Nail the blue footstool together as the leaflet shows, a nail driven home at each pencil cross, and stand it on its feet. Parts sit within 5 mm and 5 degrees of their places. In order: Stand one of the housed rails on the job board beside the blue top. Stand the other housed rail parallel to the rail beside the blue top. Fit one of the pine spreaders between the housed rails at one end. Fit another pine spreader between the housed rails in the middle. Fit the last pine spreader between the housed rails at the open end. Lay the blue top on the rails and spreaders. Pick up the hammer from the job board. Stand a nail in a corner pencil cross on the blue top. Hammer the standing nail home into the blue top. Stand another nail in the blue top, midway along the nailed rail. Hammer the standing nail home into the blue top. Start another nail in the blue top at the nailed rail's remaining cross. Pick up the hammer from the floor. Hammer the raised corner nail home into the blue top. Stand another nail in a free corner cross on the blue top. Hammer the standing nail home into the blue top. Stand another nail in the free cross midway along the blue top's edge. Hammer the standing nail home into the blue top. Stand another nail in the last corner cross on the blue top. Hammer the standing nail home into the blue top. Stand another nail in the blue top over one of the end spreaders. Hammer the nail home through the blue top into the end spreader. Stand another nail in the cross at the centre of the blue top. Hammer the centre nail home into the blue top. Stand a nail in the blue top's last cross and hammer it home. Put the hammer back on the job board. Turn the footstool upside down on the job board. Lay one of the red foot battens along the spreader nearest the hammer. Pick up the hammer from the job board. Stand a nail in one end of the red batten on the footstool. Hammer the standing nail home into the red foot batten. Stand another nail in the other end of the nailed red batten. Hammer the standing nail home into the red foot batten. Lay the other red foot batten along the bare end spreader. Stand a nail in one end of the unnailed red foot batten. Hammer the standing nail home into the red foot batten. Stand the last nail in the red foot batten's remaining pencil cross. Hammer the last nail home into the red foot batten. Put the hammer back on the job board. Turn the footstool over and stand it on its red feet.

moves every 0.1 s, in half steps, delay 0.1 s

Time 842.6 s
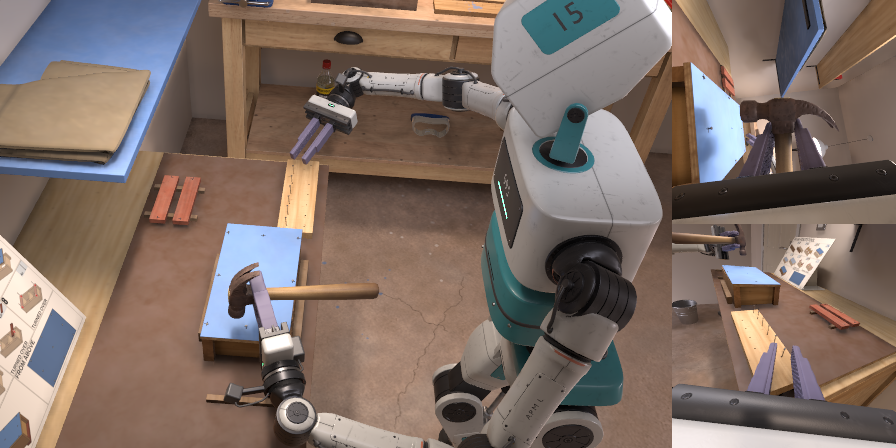C542 R495770609449535421416500554024e589725622 L480731473471484594505401485030e572753393

L502542499467498489500
L497518499488500495500
hold
hold
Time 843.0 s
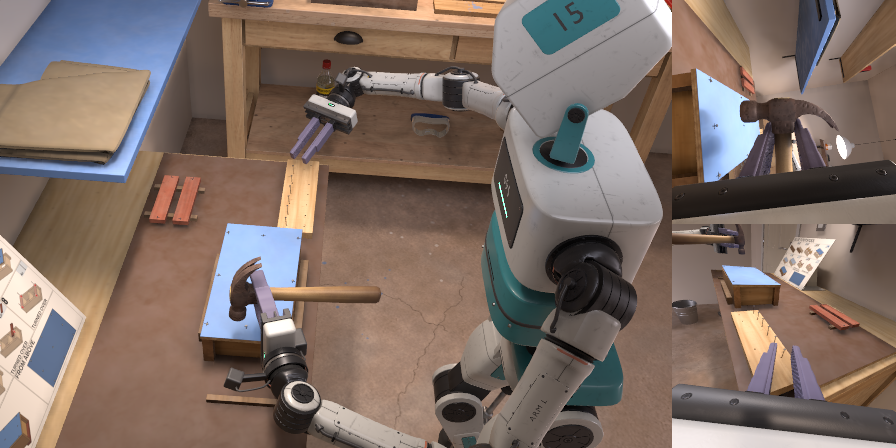C542 R495770609449535421416500554024e589725622 L480737473470500596500400500030e571749388

L541468497485500547500
L578444496473500593500
L581442497467500609500
L560458498467502607500
